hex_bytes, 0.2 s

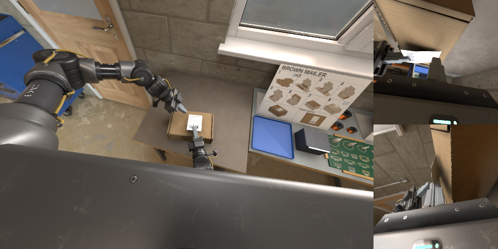R 41 620 296, -13 11 99, 2 99 -10, 0. L -13 590 392, 57 82 -7, 13 0 99, 0. Base. Camera 726, 0 89 47, 100 0 0

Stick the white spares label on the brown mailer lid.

80588A80D79B800811FFF800800800800800800FFF800800800
